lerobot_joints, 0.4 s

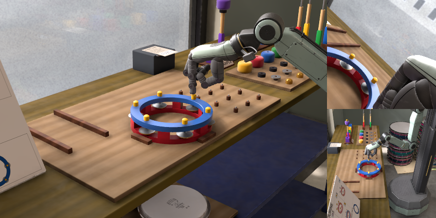R joints -19 -5 128 -3 -69 3, 542 173 869, 28 8 -96, 92 27 29, 0, tips 27 53 96, 23 58 149, 8 52 89, -13 48 80. Torso joints 594. Camera -97 1175 1320, 55 -74 -40, -80 -60 1
{"j1.pos": -19.5, "j2.pos": -5.4, "j3.pos": 128.2, "j4.pos": -2.8, "j5.pos": -68.8, "j6.pos": 3.0, "grip.pos": 0, "thumb_x.pos": 27.5, "thumb_y.pos": 53.0, "thumb_z.pos": 96.3, "index_x.pos": 23.1, "index_y.pos": 57.7, "index_z.pos": 149.0, "middle_x.pos": 7.9, "middle_y.pos": 52.3, "middle_z.pos": 89.4, "ring_x.pos": -13.5, "ring_y.pos": 48.4, "ring_z.pos": 79.8, "t1.pos": 593.8}

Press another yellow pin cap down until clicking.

{"j1.pos": -19.2, "j2.pos": 5.9, "j3.pos": 117.9, "j4.pos": 0.3, "j5.pos": -69.9, "j6.pos": -0.2, "grip.pos": 0, "thumb_x.pos": 27.7, "thumb_y.pos": 53.1, "thumb_z.pos": 96.2, "index_x.pos": 22.4, "index_y.pos": 58.0, "index_z.pos": 149.1, "middle_x.pos": 7.8, "middle_y.pos": 52.1, "middle_z.pos": 89.5, "ring_x.pos": -13.5, "ring_y.pos": 48.4, "ring_z.pos": 79.7, "t1.pos": 594.3}
